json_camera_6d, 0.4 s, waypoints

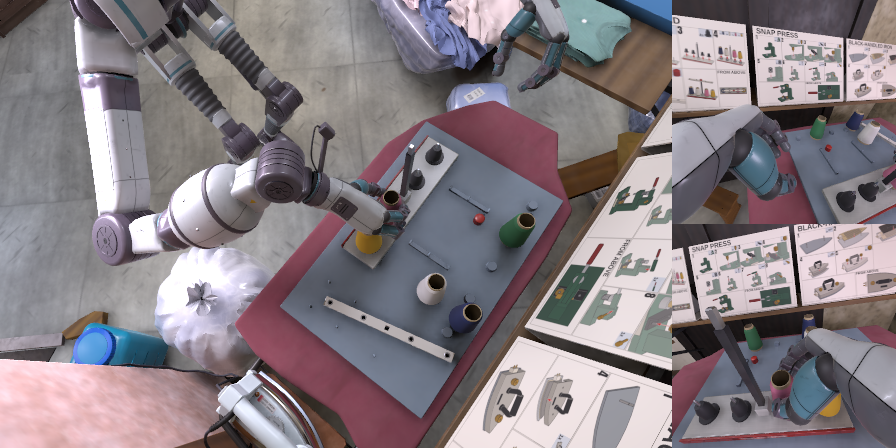R 109 -41 887, 55 -11 83, 59 75 -29, 37, tips 21 28 153, 34 84 154, 9 87 154. L 360 -302 883, -32 72 62, -77 -58 27, 39, tips 21 -28 153, 34 -88 154, 9 -87 154. Base. Camera 1736, -8 -34 -94
{"right": {"position": [0.109, -0.041, 0.887], "rotation": [0.587, -0.651, -0.481, 0.594, 0.750, -0.292], "gripper": 0.037, "thumb": [0.021, 0.028, 0.153], "index": [0.034, 0.084, 0.154], "middle": [0.009, 0.087, 0.154]}, "left": {"position": [0.360, -0.302, 0.883], "rotation": [-0.557, 0.392, -0.732, -0.768, -0.578, 0.275], "gripper": 0.039, "thumb": [0.021, -0.028, 0.153], "index": [0.034, -0.088, 0.154], "middle": [0.009, -0.087, 0.154]}, "base": [0.000, 0.000, 0.000]}

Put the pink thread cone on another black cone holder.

{"right": {"position": [0.109, -0.041, 0.888], "rotation": [0.587, -0.651, -0.481, 0.594, 0.750, -0.291], "gripper": 0.051, "thumb": [0.021, 0.019, 0.153], "index": [0.034, 0.094, 0.155], "middle": [0.009, 0.097, 0.155]}, "left": {"position": [0.360, -0.302, 0.883], "rotation": [-0.557, 0.392, -0.732, -0.768, -0.578, 0.275], "gripper": 0.039, "thumb": [0.021, -0.028, 0.153], "index": [0.034, -0.088, 0.154], "middle": [0.009, -0.087, 0.154]}, "base": [0.000, 0.000, 0.000]}
